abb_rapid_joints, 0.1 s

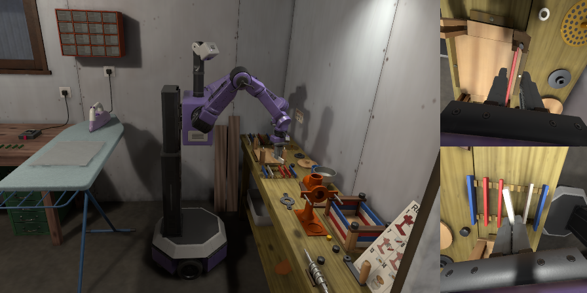R joints 149 10 8 108 -5 -51 -79, 485 -235 113, 0 0 -100, -95 -30 0, 6. L joints 129 -1 31 76 -7 -70 -35, 564 58 125, 0 0 -100, 100 0 0, 24. Torso joints 658. Base. Camera 11 -1675 760, 10 92 -38, 100 -9 4
T_ROB_R: MoveAbsJ [149.4,9.6,7.8,108.2,-5.0,-50.7,-78.6], vmax, fine, tool0;
T_ROB_R: g_MoveTo 6.3;
T_ROB_L: MoveAbsJ [129.3,-1.2,30.8,76.1,-6.7,-70.4,-35.4], vmax, fine, tool0;
T_ROB_L: g_MoveTo 24.3;
Set_torso [658.2];
Set_base [0.0,0.0,0.0];

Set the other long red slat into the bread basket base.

T_ROB_R: MoveAbsJ [151.0,12.7,11.0,107.3,-7.1,-56.1,-86.0], vmax, fine, tool0;
T_ROB_R: g_MoveTo 0.0;
T_ROB_L: MoveAbsJ [134.9,6.8,27.9,84.7,-9.0,-69.1,-39.5], vmax, fine, tool0;
